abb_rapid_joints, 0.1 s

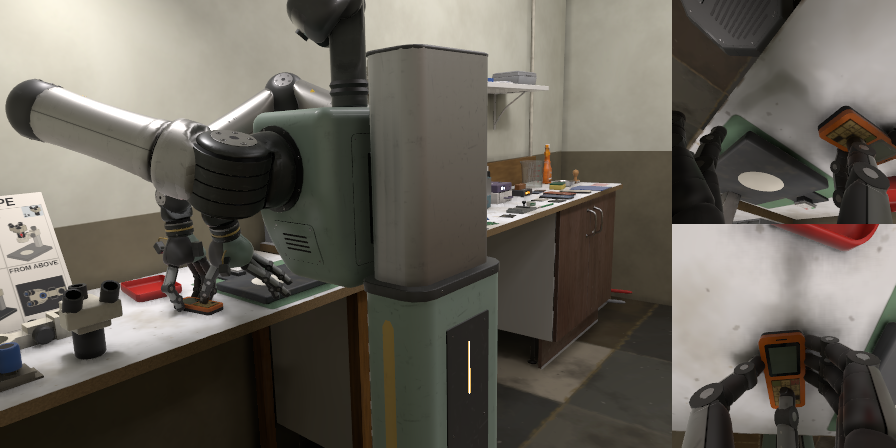R joints 118 -13 -122 87 -53 32 -91, 457 107 18, -6 -3 -100, 22 -97 2, 41, tips 0 -30 144, 23 29 146, 0 29 146, -23 29 146. L joints 112 30 -110 142 -59 -9 62, 354 44 32, 15 -26 -95, 74 67 -6, 126, tips 0 82 142, 23 -102 129, 0 -74 147, -23 -102 129. Torso joints 582. Base. Camera -578 661 372, 70 -69 -17, -70 -71 -4
T_ROB_R: MoveAbsJ [117.5,-13.2,-122.4,87.0,-53.4,32.5,-91.5], vmax, fine, tool0;
T_ROB_R: g_MoveTo 41.5;
T_ROB_R: Set_thumb [0.0,-30.2,144.2];
T_ROB_R: Set_index [23.0,29.1,145.7];
T_ROB_R: Set_middle [0.0,29.0,146.3];
T_ROB_R: Set_ring [-23.0,29.1,146.3];
T_ROB_L: MoveAbsJ [111.6,29.6,-109.8,141.7,-58.7,-8.5,61.6], vmax, fine, tool0;
T_ROB_L: g_MoveTo 126.1;
T_ROB_L: Set_thumb [0.0,82.1,141.7];
T_ROB_L: Set_index [23.0,-102.4,128.8];
T_ROB_L: Set_middle [0.0,-74.0,146.6];
T_ROB_L: Set_ring [-23.0,-102.4,128.8];
Set_torso [582.0];
Set_base [0.0,0.0,0.0];

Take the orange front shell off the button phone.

T_ROB_R: MoveAbsJ [118.2,-12.8,-122.0,87.1,-53.7,33.3,-91.7], vmax, fine, tool0;
T_ROB_R: g_MoveTo 26.6;
T_ROB_R: Set_thumb [0.0,3.1,130.5];
T_ROB_R: Set_index [23.0,12.5,141.7];
T_ROB_R: Set_middle [0.0,9.2,141.2];
T_ROB_R: Set_ring [-23.0,9.3,141.2];
T_ROB_L: MoveAbsJ [108.8,33.3,-110.8,139.8,-55.6,-6.4,56.5], vmax, fine, tool0;
T_ROB_L: g_MoveTo 123.4;
T_ROB_L: Set_thumb [0.0,64.1,148.7];
T_ROB_L: Set_index [23.0,-102.3,129.2];
T_ROB_L: Set_ring [-23.0,-102.3,129.2];
Set_torso [581.0];
Set_base [0.1,0.0,0.0];
